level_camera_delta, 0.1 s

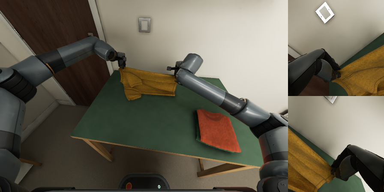R 215 358 543, 5 96 27, 16 -28 95, 0, tips 17 32 123, 23 47 124, 6 46 124, -13 48 121. L -148 343 632, 4 96 27, -16 27 -95, 0, tips 16 -36 124, 24 -51 125, 6 -52 125, -13 -47 121. Base. Head 0 46. Camera 525, 0 72 70, 100 0 0

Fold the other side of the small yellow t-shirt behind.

R501499504504500500500t503528489i499486494m500492496r500500500 L500499504503500500500t505468485i499518492m500509495r500500500 B500500500 E499500
